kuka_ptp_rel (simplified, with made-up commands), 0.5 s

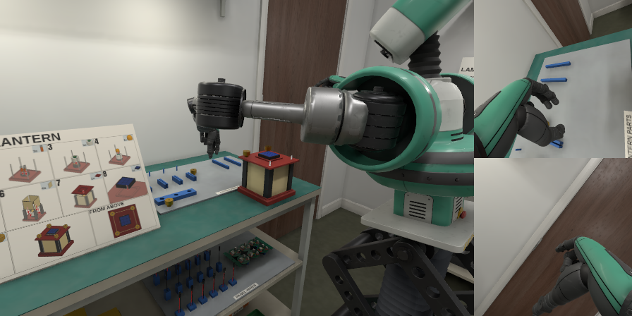R joints 68 96 -48 121 -134 34 -126, 564 -382 330, 65 0 -76, 76 -1 65, 72, tips 16 -12 123, 15 106 123, 6 44 74, -10 40 66, -21 39 59. L joints 102 43 -100 72 111 -50 -28, 642 173 120, -1 -1 -100, -64 77 0, 36, tips 15 -21 124, 24 -72 126, 6 -73 125, -10 -40 66, -21 -39 59. Torso joints 223. Base. Camera -177 728 416, 73 -61 -30, -63 -78 4

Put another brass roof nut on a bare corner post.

R: PTP_REL {A1 -0.06, A2 0.02, A3 -0.11, A4 0.01, A5 -0.18, A6 -0.09, A7 0.15}
R: GRIP(71.7)
L: PTP_REL {A1 -0.42, A2 -6.78, A3 -5.83, A4 -8.89, A5 -9.86, A6 7.37, A7 23.35}
L: GRIP(36.2)
